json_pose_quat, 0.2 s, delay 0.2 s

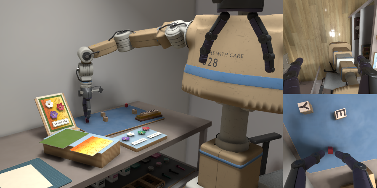R 242 -673 46, 0 0 -100, 31 95 0, 23, tips 0 -20 146, 0 20 147. L 441 212 437, 0 0 -100, 0 -100 0, 126, tips 0 75 146, 0 -74 147. Base. Camera 975 509 511, -66 -71 -25, -73 68 2
{"right": {"position": [0.242, -0.673, 0.046], "rotation": [0.001, 0.158, 0.987, 0.002], "gripper": 0.023, "thumb": [0.000, -0.020, 0.146], "index": [0.000, 0.020, 0.147]}, "left": {"position": [0.441, 0.212, 0.437], "rotation": [0.001, -1.000, 0.000, 0.001], "gripper": 0.126, "thumb": [0.000, 0.075, 0.146], "index": [0.000, -0.074, 0.147]}, "base": [0.000, 0.000, 0.000]}

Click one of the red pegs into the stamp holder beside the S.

{"right": {"position": [0.242, -0.673, 0.036], "rotation": [0.000, 0.164, 0.986, 0.002], "gripper": 0.009, "thumb": [0.000, -0.013, 0.146], "index": [0.000, 0.012, 0.147]}, "left": {"rotation": [0.000, -1.000, 0.000, 0.001]}, "base": [0.000, 0.000, -0.001]}
